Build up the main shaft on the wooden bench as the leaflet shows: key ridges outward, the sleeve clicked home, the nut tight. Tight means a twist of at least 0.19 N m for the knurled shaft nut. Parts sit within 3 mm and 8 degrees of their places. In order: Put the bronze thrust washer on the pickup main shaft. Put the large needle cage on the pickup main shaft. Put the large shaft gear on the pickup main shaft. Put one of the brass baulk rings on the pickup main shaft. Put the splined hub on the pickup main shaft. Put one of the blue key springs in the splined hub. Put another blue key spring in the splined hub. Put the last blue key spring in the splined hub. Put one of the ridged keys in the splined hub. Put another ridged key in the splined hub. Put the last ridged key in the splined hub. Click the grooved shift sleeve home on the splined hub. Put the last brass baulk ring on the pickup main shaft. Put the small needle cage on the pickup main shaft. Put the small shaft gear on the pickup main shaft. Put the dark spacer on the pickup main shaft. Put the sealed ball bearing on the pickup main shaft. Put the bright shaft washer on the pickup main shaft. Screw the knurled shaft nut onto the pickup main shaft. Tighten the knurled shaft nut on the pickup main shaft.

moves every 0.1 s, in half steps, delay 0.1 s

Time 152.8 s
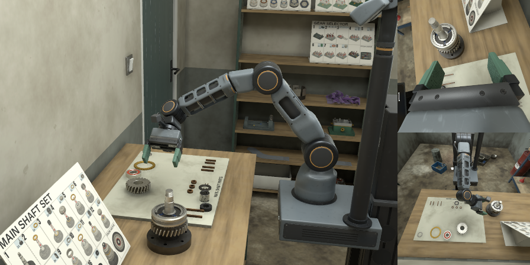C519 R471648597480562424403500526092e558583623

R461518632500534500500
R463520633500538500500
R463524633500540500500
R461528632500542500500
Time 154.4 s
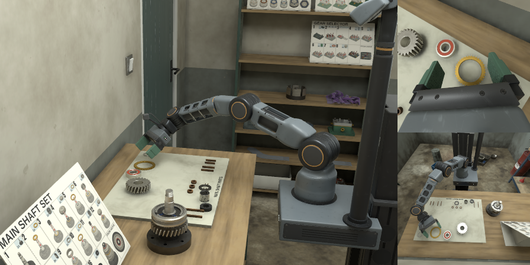C519 R448677688433562459448500585092e546620661

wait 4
R500500500
hold
hold
R498512501
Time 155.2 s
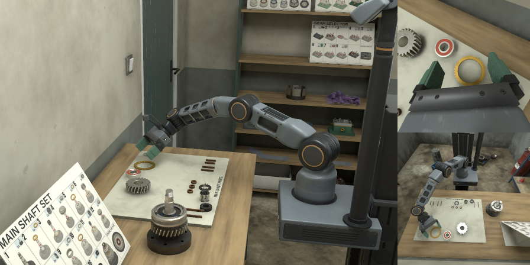C519 R447678688433562459448500586092e546621661

R496526501
R495544504
R493554505
R495546504
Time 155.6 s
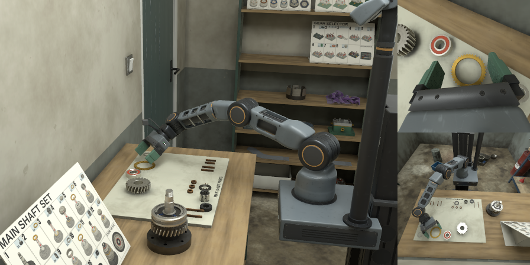C519 R447685689433562459448500586092e545625662

R496530501
R500512500
R500508500
hold
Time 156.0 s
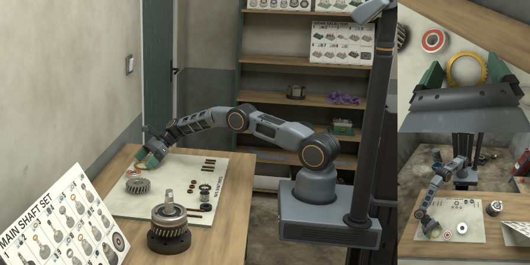C519 R446690689433562459448500586092e544631663

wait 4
R500502500500500500460
R500502500500500500460
R500502500500500500460
hold
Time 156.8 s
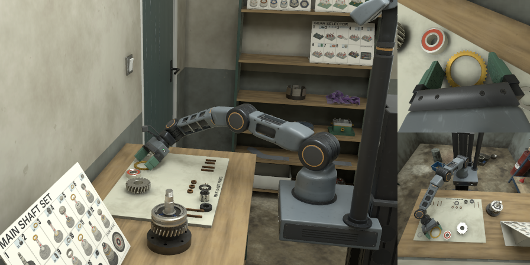C519 R446690689432562459448500586090e544631663

R500502500500500500490
R500502500500500500490
R500494500500500500490
R500482500
R501456491
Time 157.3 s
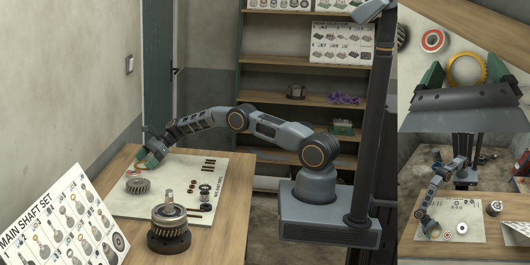C519 R446690689432562459448500586089e544631663

R506428478500498500500
R511410457500494500500
R518410432500490500500
R523418409500488500500
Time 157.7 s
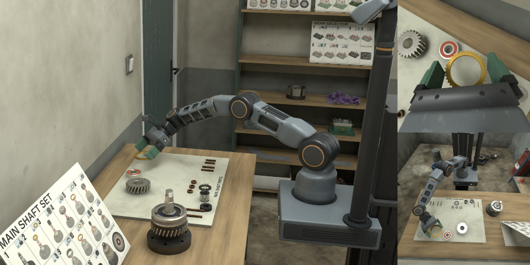C519 R448675683433561458447500584089e546618660

R527426396500484500500
R529434389499478498500
R530442387499474498500
R531448384500472500500
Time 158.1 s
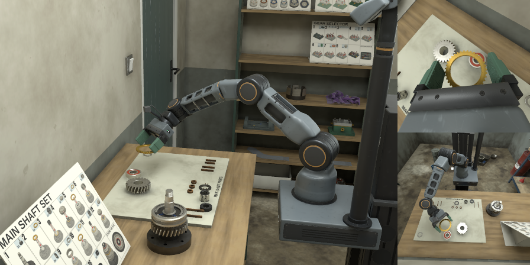C519 R453661662439562450437500577089e551599650

R534452381500472500500
R535456378500470500500
R535460378499468498500
R535464378497466499500
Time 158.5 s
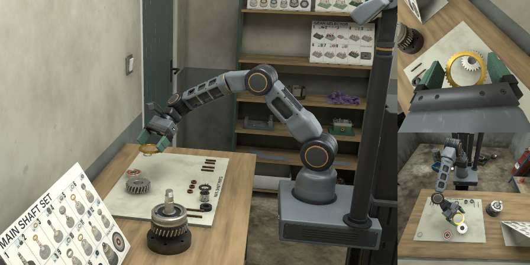C519 R460651637450562439422499563089e556588639

R535466378498466501500
R534468376500468500500
R534472376500470500500
R536476375499470498500
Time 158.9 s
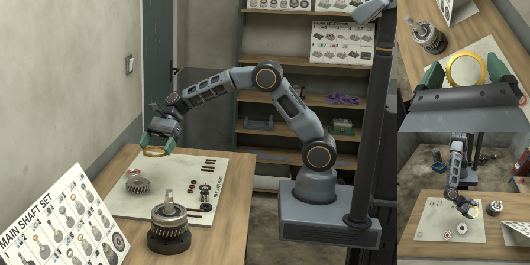C519 R467644612465562429410500544089e559582630

R537478377500472500500
R536480375500474500500
R534484376498476501500
R534490376497480499500
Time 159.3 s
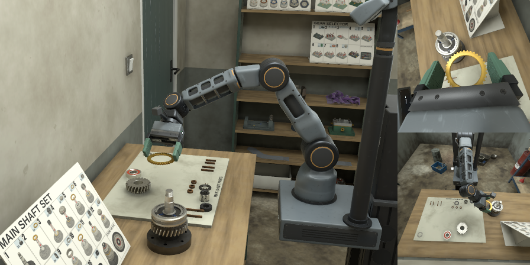C519 R474640586480562424403500526089e562579621

R534494376499486498500
R533504383500490500500
R527516396
R519526425498496501500
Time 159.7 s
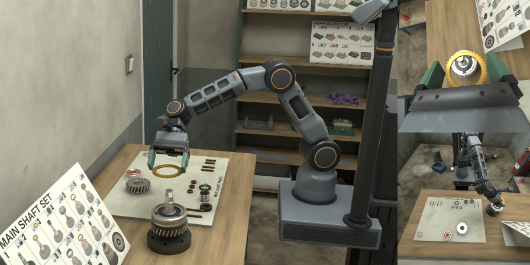C519 R481640561487562422401500516089e564578612

R511528459
R504522488
R499512498
hold
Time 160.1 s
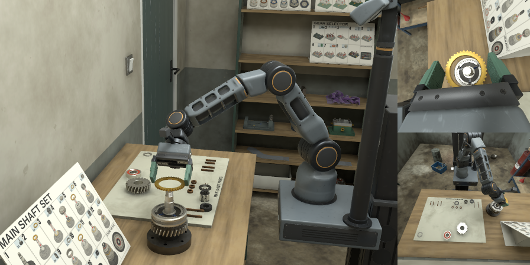C519 R482645553488561422401500515089e563579608

hold
hold
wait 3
R500512500
R500526500
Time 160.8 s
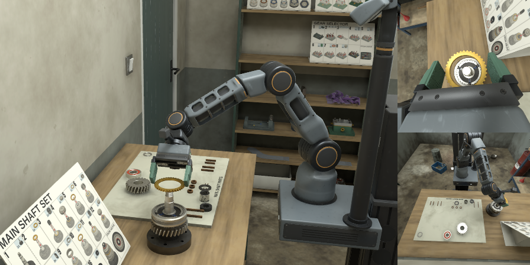C519 R482645553488561422401500515089e563579608

R500550500
R500566500
R500576500
R500568500500502500500
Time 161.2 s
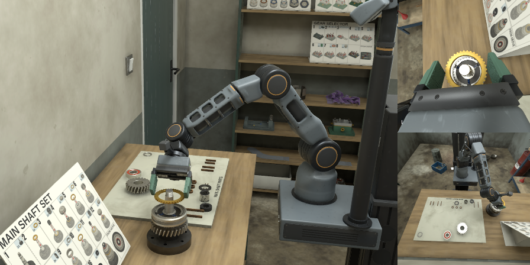C519 R482657553488561422401500515089e560582607

R501546502
R501526502
R500510500
R500504500
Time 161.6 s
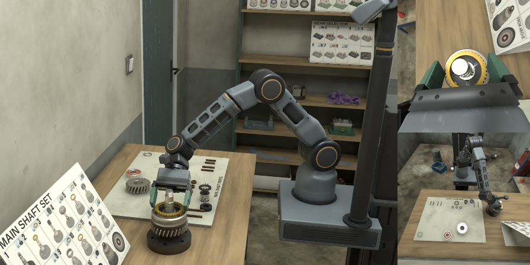C519 R482666553488561422401500516089e555586606

R500500500
hold
hold
hold
hold
R500500500500500500510
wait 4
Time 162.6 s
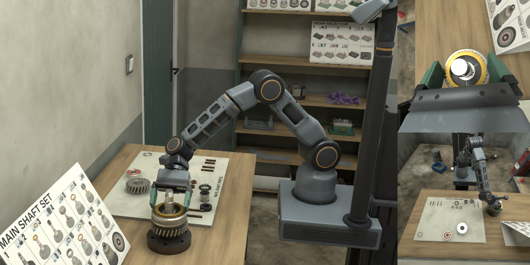C519 R482666553488561422401500516089e555586606

hold
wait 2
R503494512
R504488526
R508476553
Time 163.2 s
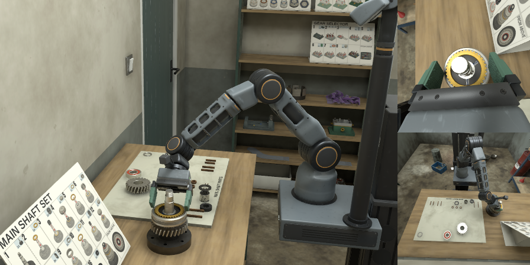C519 R482665554488561422401500516094e555586606

R515472574
R527476595
R539486607502498499460
R548498612
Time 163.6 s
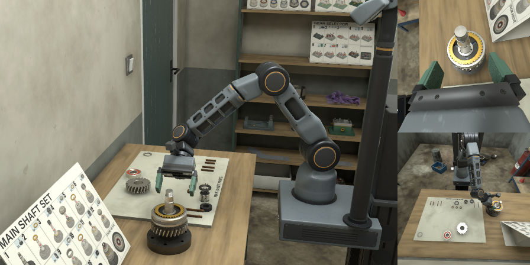C519 R487660570487561422401500516094e560581613

R550508613
R553518610
R554526608
R555536605
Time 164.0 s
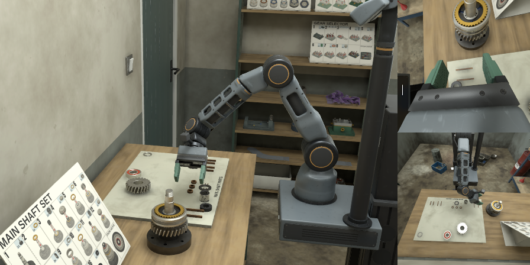C519 R498662593488562422401500516067e566577622

R553546599
R547554585
R537558565
R522550539
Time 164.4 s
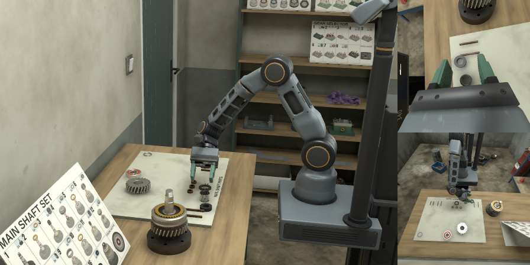C519 R508672612488561422401500515054e567578631

R509536516
R503520503
hold
R501502502
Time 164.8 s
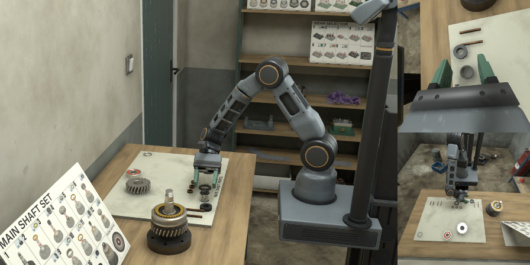C519 R510678616488562422401500515054e564581635

hold
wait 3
R498516501
R497530503
R499534503
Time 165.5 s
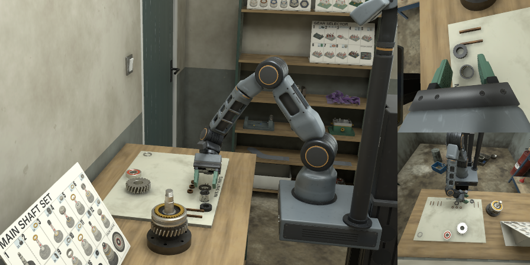C519 R510679616488562422401500515054e563581635

R501526502
R500516500
R498508501
hold
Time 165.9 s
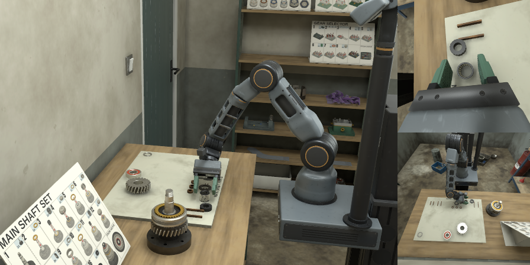C519 R510685616488562422401500515054e559584637

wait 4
R500500500500500500460
R500500500500500500460
R500500500500500500460
hold
hold
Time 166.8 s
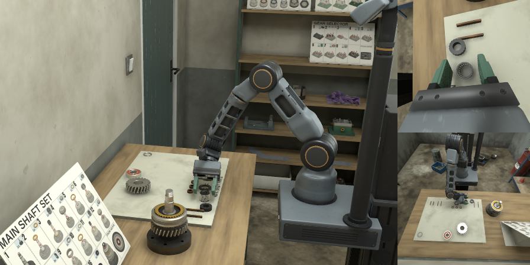C519 R510685616488562422401500515052e559585637

R500500500500500500460
R500500500500500500462
hold
R500494500
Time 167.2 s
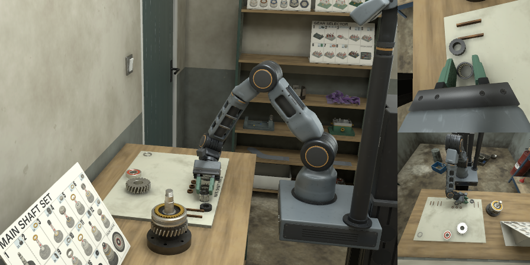C519 R510685616488562422401500515034e559585637

R500480500
R497458493
R491434478
R483416457
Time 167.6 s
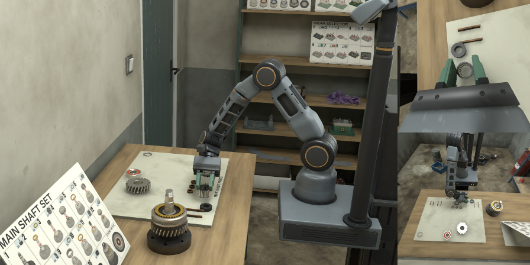C519 R509679615488562422401500515034e562582636

R475408437
R467410423
R461416414
R461422408
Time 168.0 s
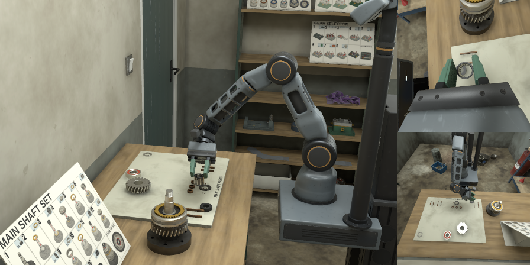C519 R503661602488562423401500515034e570575627

R459428404498502501500
R458432401
R457438399
R454444398498500501500
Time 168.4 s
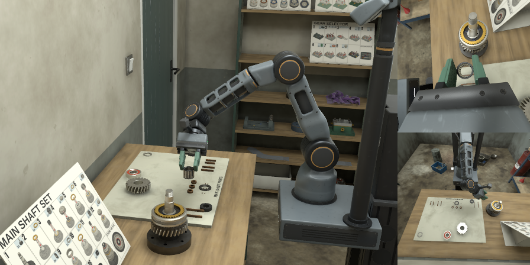C519 R495646582488562423401500516034e573573619

R454450396
R456464397
R459484404
R469504428
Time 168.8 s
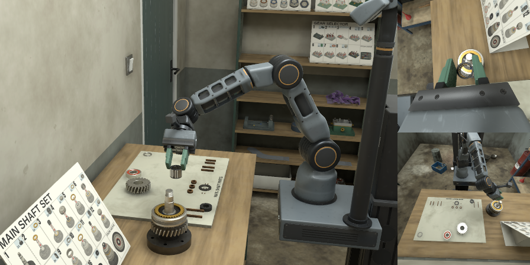C519 R486637560488562422401500515034e570575612

R481518463
R494520490
R498514501
hold
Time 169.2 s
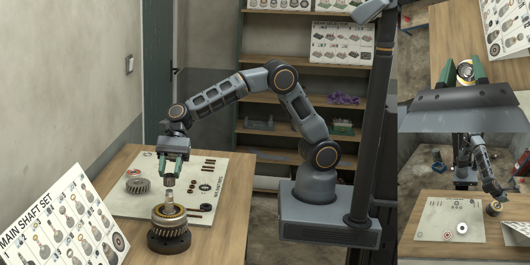C519 R482640553488561422401500516034e565578608

hold
R500500500
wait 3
R500514500
R500532500
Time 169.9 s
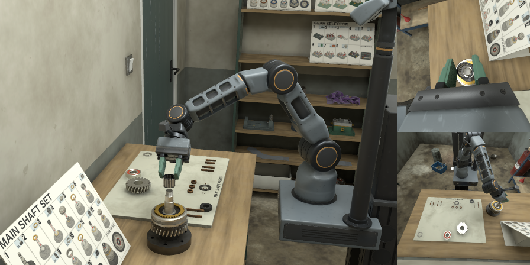C519 R482640553488562422401500516034e565578608

R499552498
R500560500
R502552499
R501536502
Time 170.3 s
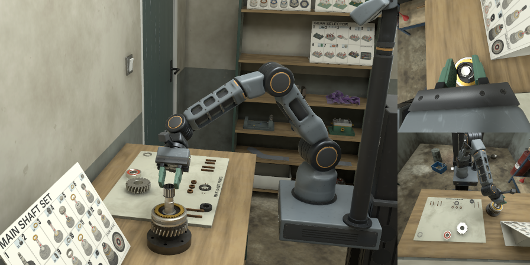C519 R482650553488561422401500515034e561581607

R501534502
R500538500
R500536500
R500524500
